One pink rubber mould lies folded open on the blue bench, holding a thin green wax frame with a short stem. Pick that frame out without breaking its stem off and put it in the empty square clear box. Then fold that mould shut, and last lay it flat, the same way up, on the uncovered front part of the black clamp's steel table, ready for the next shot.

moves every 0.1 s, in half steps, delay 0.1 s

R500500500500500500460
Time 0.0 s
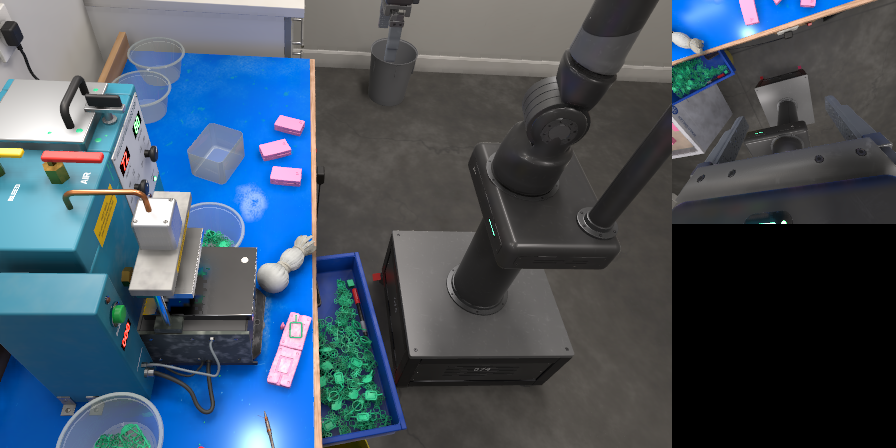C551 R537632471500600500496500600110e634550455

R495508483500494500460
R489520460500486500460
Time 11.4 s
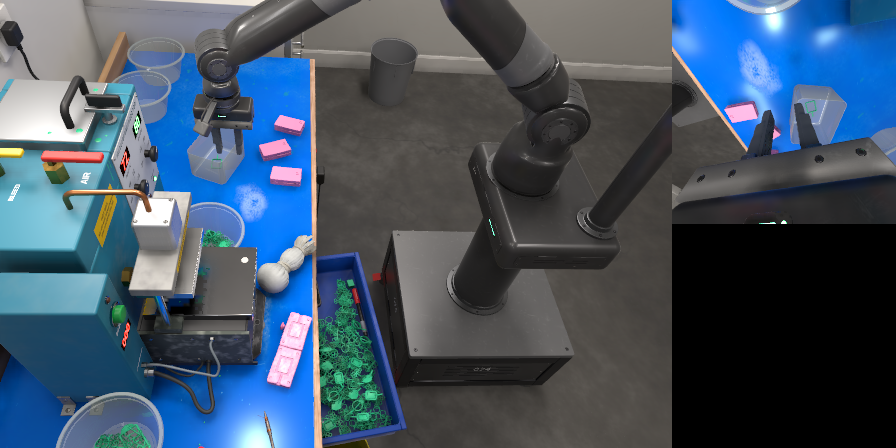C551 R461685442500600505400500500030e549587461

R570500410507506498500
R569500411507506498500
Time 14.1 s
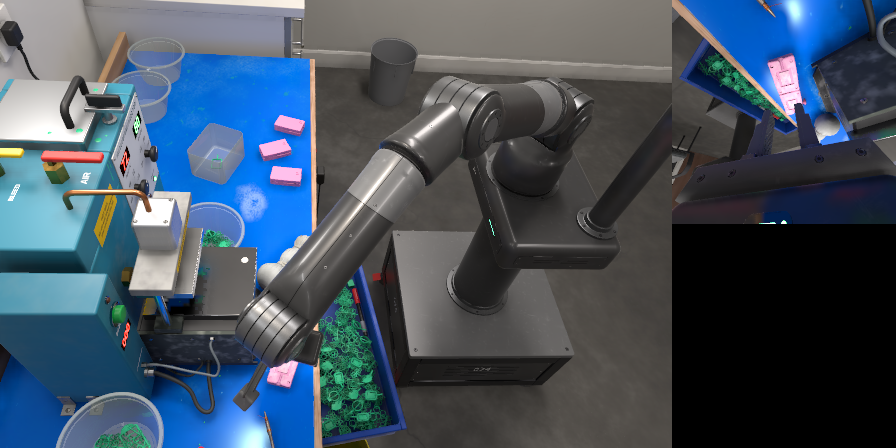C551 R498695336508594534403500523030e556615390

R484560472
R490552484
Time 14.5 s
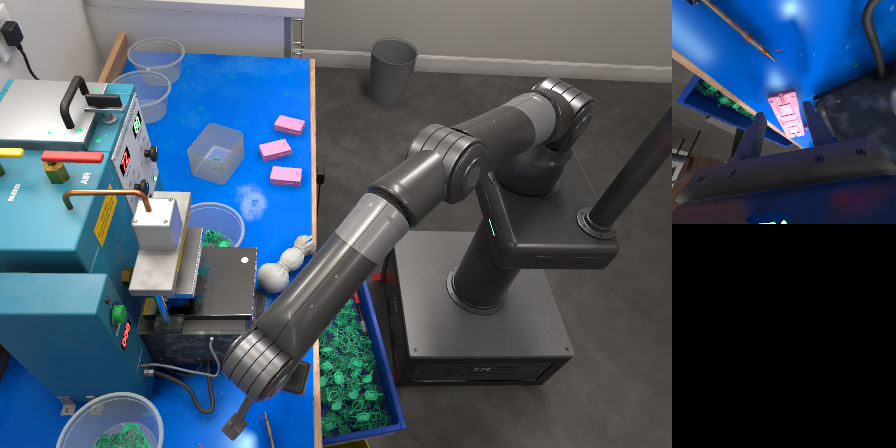C551 R494707331508594534403500523054e554631384

R500526500
R500522500
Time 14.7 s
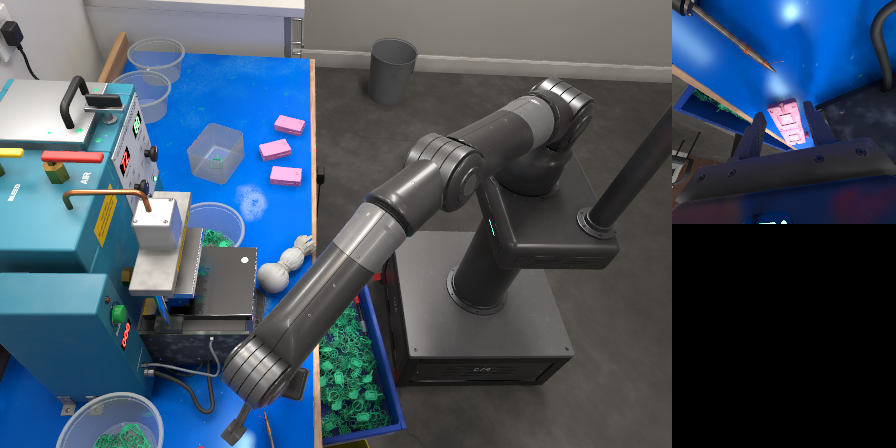C551 R494711330508594534403500523054e554634384

R500514500
R500504500
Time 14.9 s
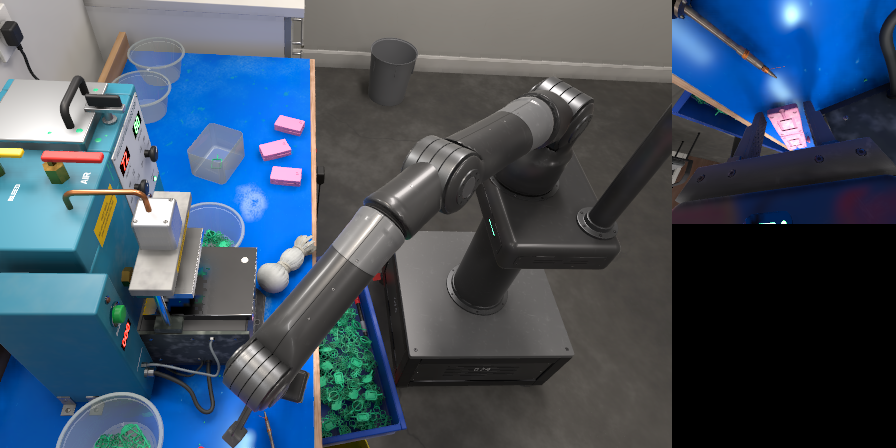C551 R494713330508594534403500523054e554635384

hold
hold
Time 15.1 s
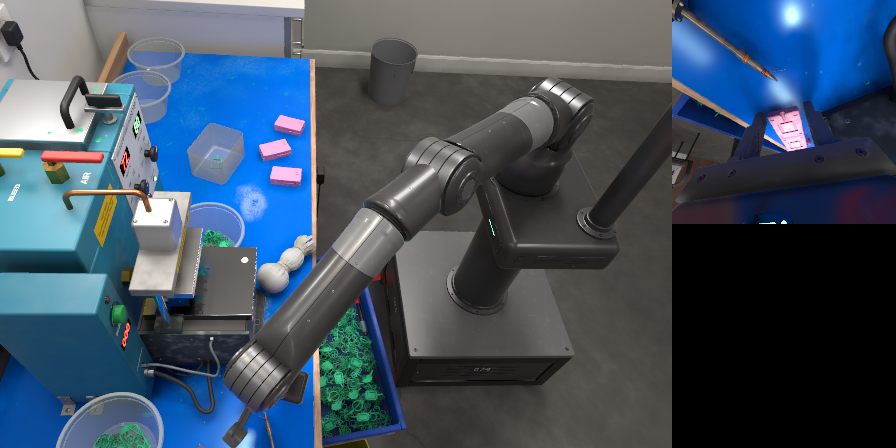C551 R494714330508594534403500523054e554635384

R500500500498500499497
hold
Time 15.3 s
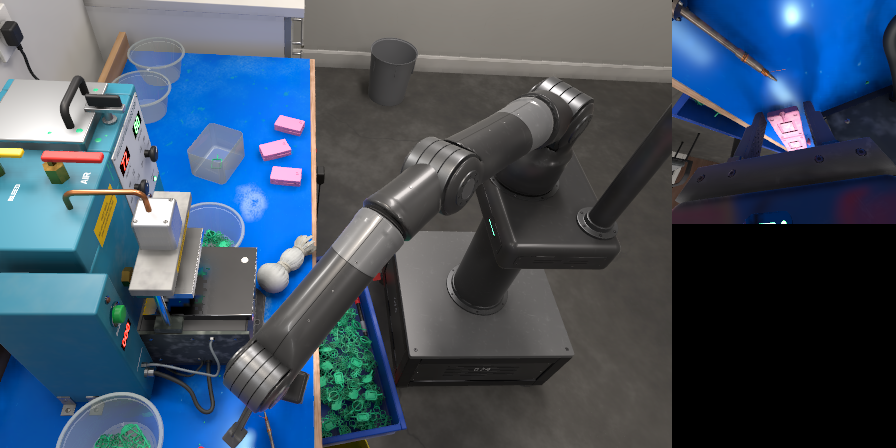C551 R494714330508594534403500523054e554635384

hold
R500500500500500500496
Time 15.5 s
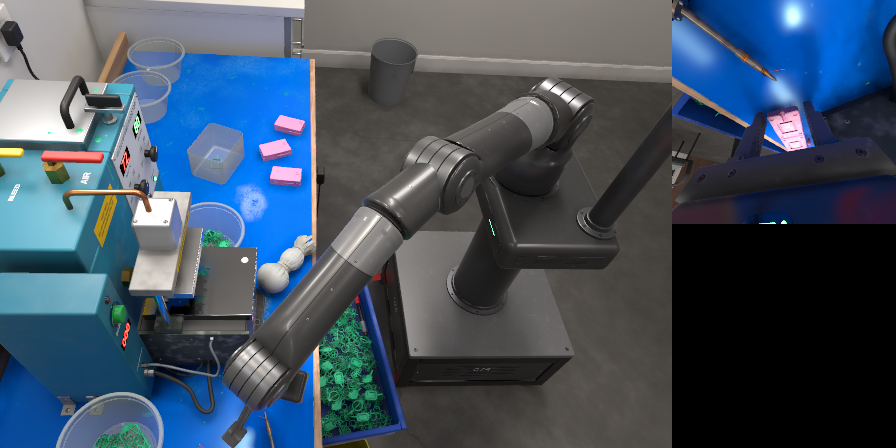C551 R494714330508594533403500523054e554635384

hold
R500500500500500500497
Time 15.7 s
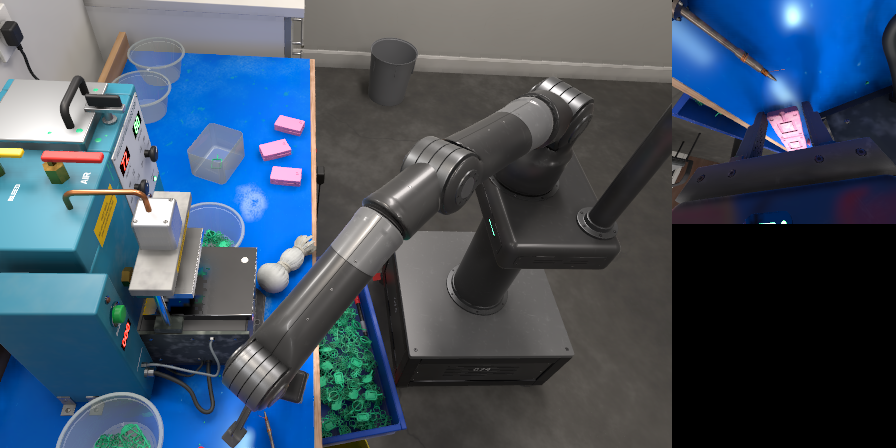C551 R494714330508594533403500523050e554635384

hold
R500500500500500500497
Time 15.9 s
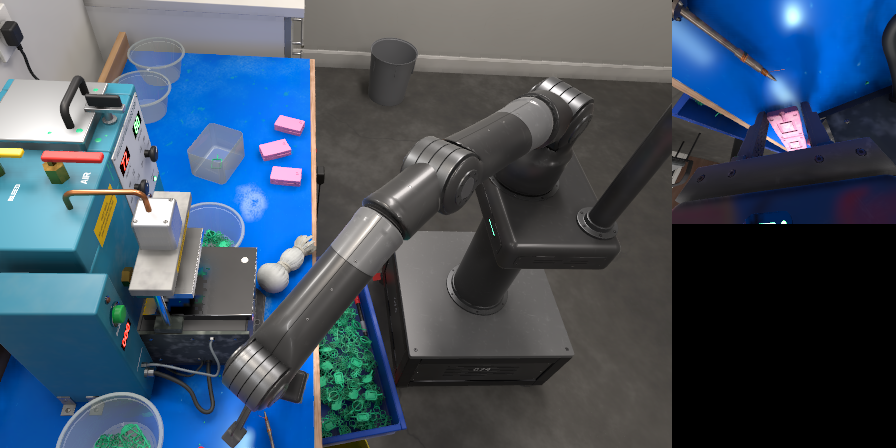C551 R494714330508594533403500523047e554635384

hold
R500500500500500500497
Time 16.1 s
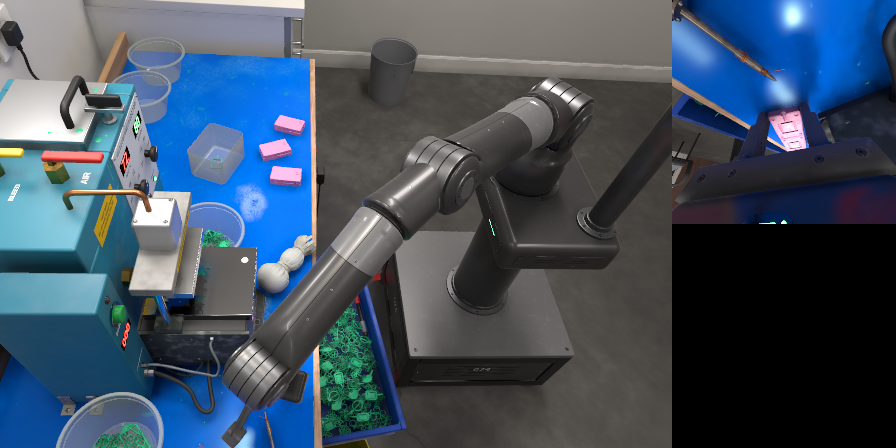C551 R494714330508594533403500523044e554635384

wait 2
R502500501500500500496
R502500501500500500508
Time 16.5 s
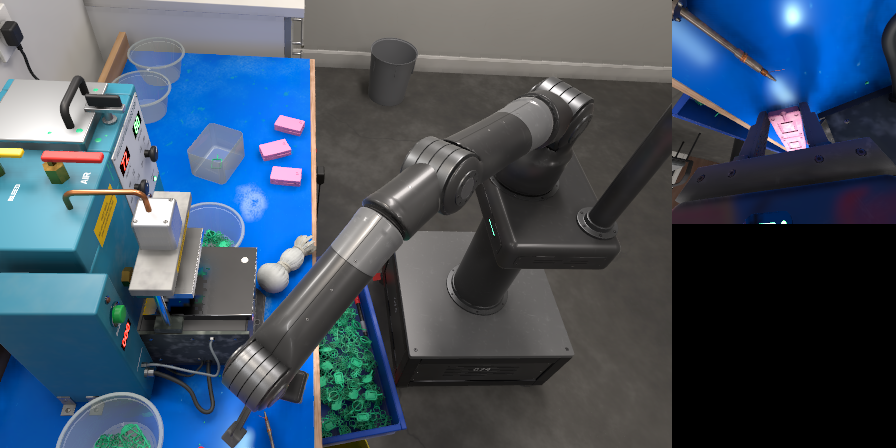C551 R494714330508594533403500523044e554635384

hold
R500500500
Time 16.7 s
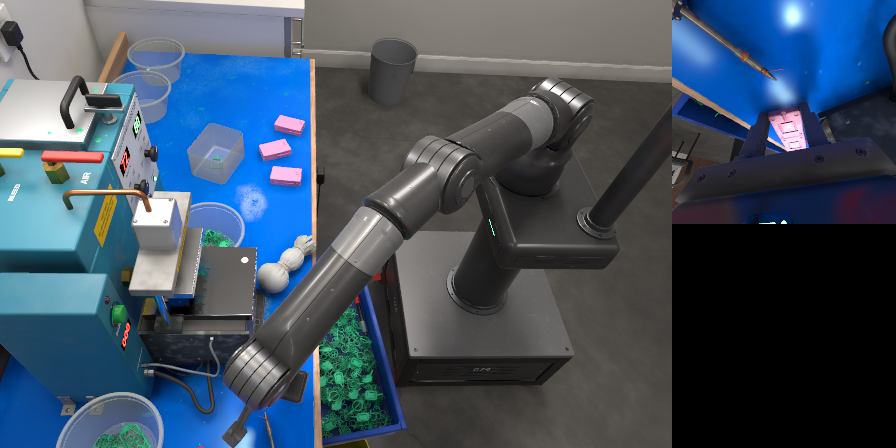C551 R494714330508594533403500523044e554635384

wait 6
R501494498492498501500
R507488498482496503500
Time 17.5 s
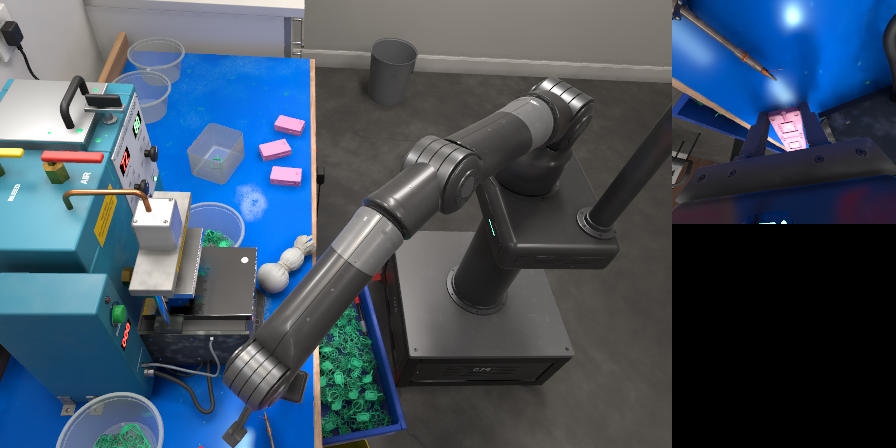C551 R494714330508594533403500523044e554635384

R511482499472494506500
R513478500465492508500
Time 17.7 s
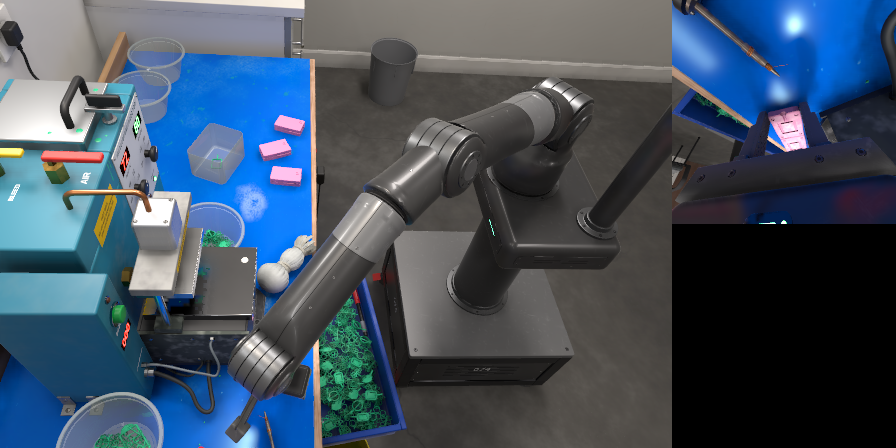C551 R495713330506597526402500521044e553628386

R513474503461490507500e494394577
R516472505459490506500
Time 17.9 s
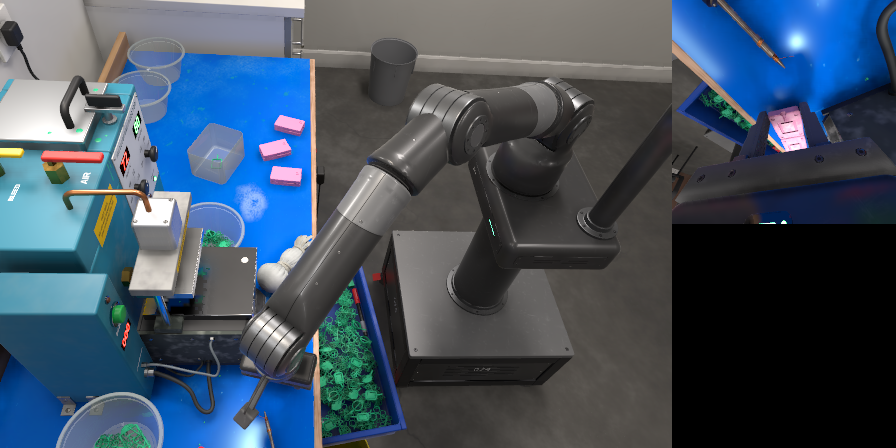C551 R496711330502599513402500518044e553617392

R515474507459490506500
R515476507461490504500
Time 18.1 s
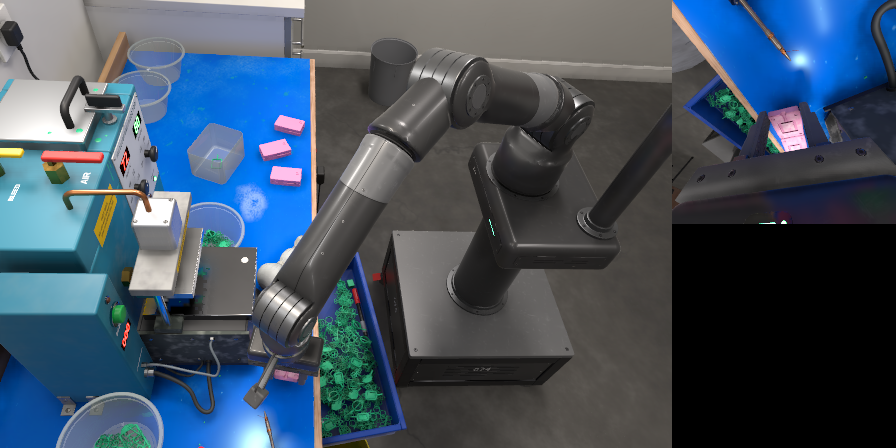C551 R497708331500600499401500514044e552607401

R512476510461492504500
R511478512459492503500
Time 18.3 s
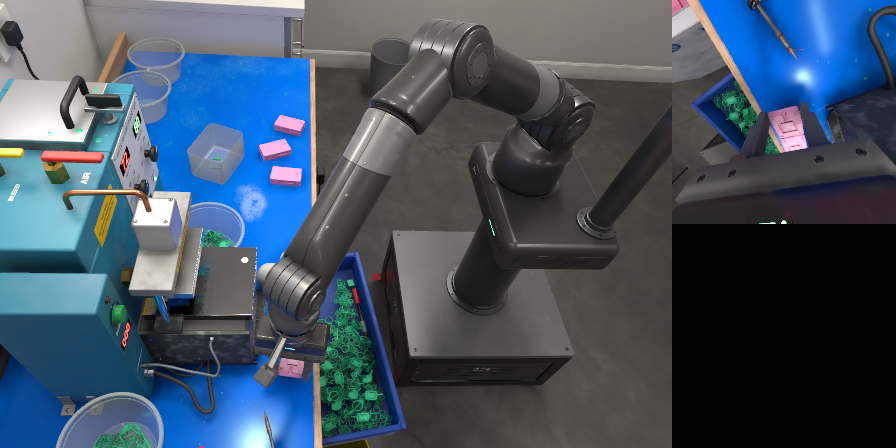C551 R499706331498599485401500511044e552600409

R513478513460490501500
R512480514460490501500
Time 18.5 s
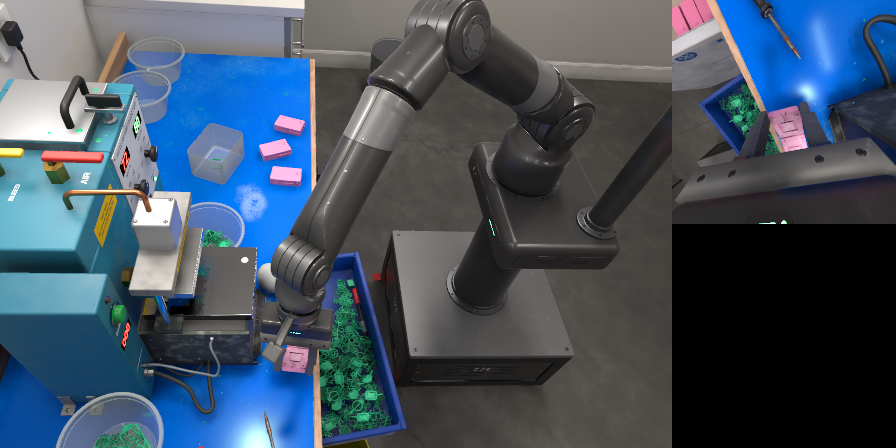C551 R501703333498594467400500507044e550594422

R507480516460492501500
R505484519459494500500
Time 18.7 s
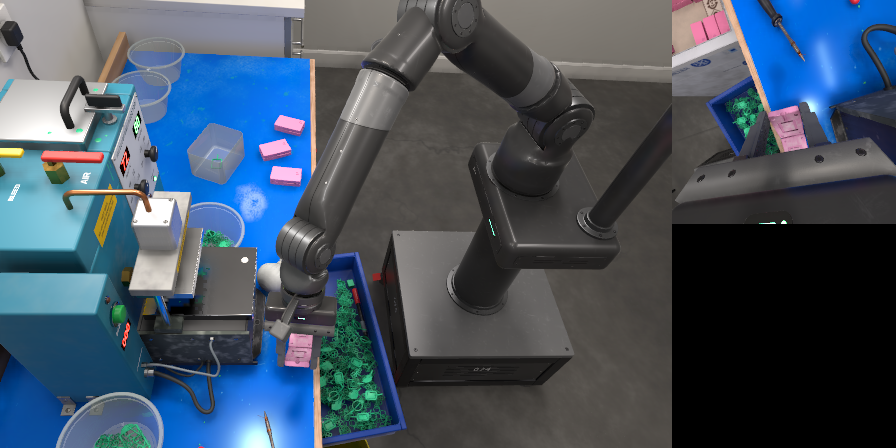C551 R502702334498590457400500504044e549593427

R502486520459496500500
R499486520459498500500
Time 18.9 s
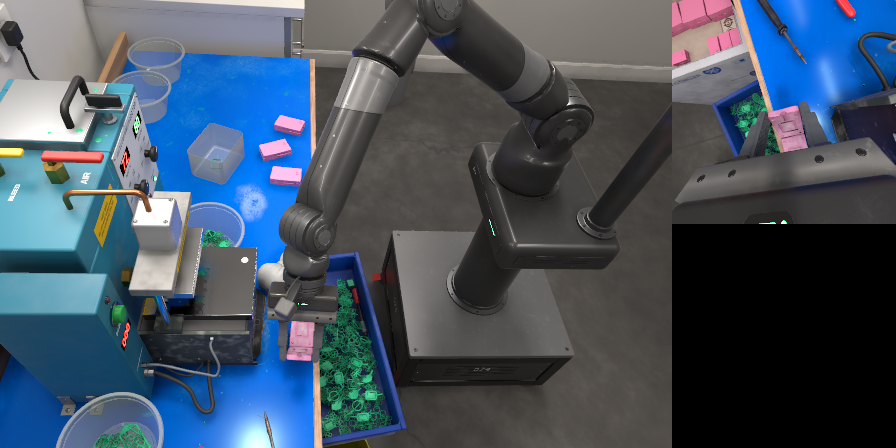C551 R502700336498583445400500502044e545594438

R499488520460500499500
R498490522460500499500
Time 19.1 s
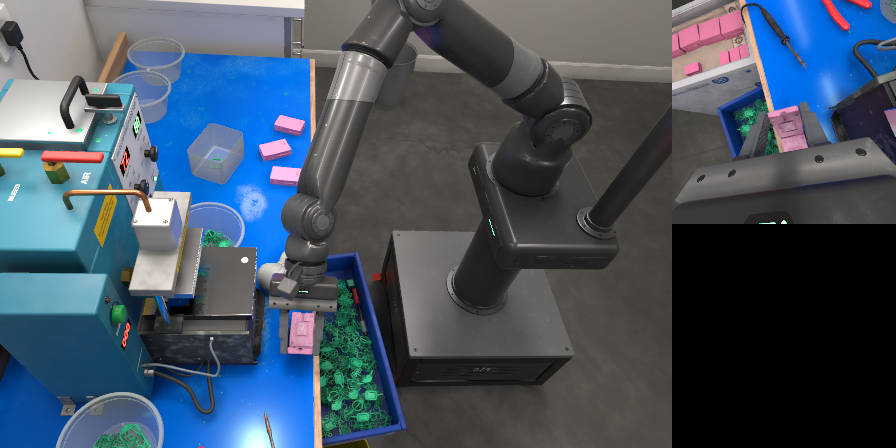C551 R502699338499573431400500502044e538602456

R498492522459500500500
R498492522462500500500
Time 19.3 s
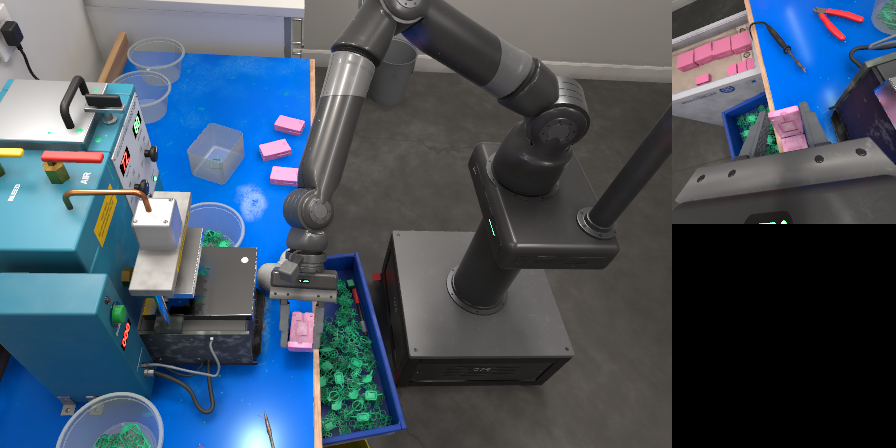C551 R502698340499565424400500502044e536607462

R498494524474500500500
R498496524
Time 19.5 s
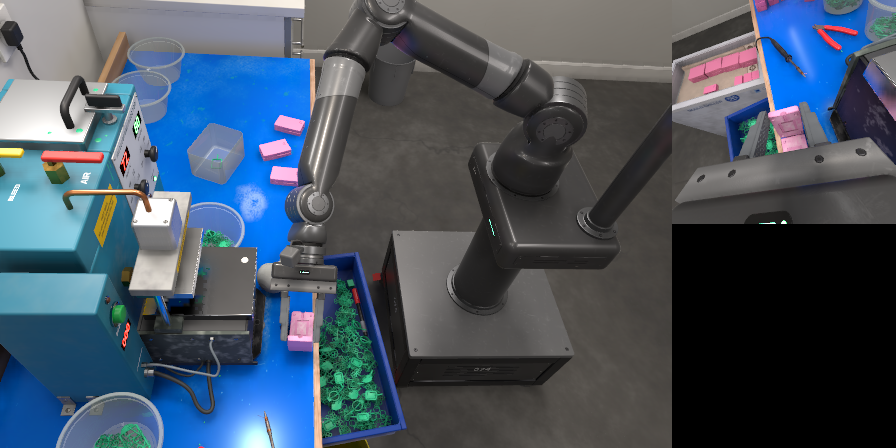C551 R502698343498554416400500502044e532622478

R503500525504500501500
R502504527513500500500
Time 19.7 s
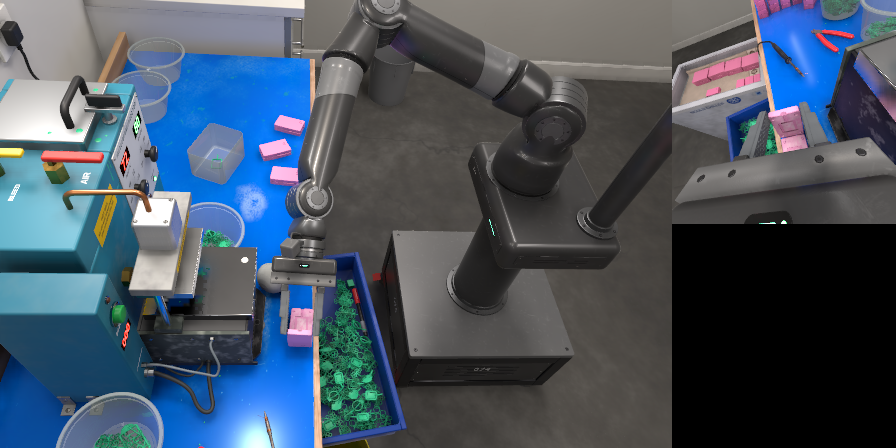C551 R502697345498553415400500502044e532623480

R501506531521500499500
R501506534527500498500
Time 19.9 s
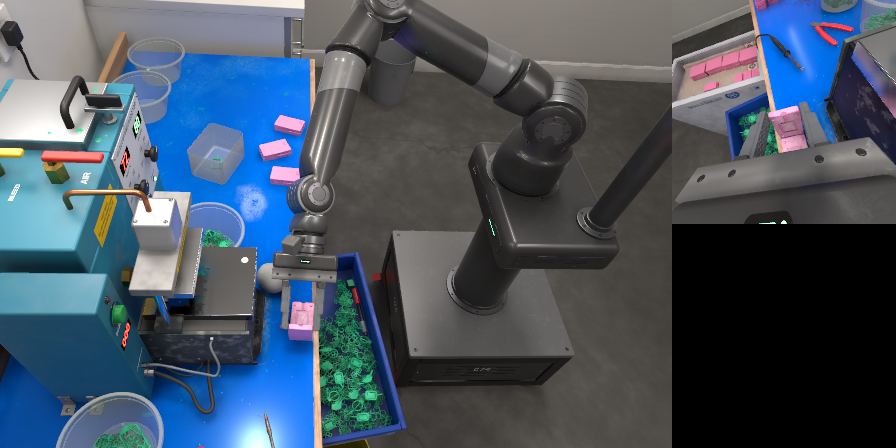C551 R502698348498557418400500502044e533619479

R504510537531500499500
R501518540532500498500
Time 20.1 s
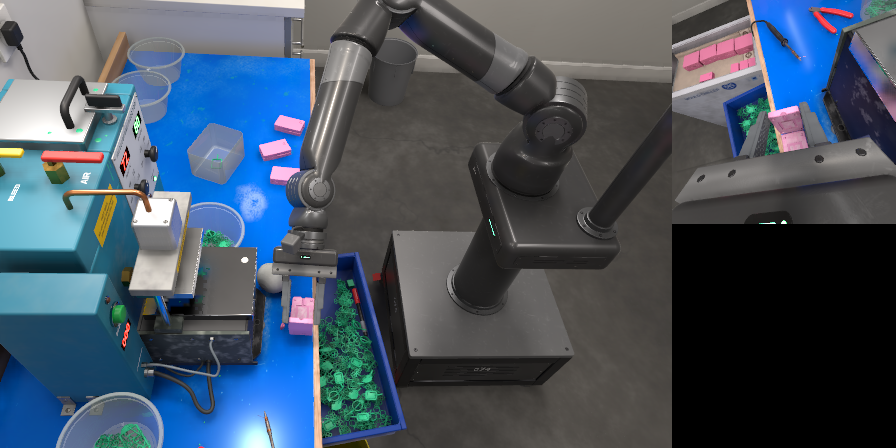C551 R502698351498565424400500502044e536611476

R503526538535500498500
R502532532534500499500
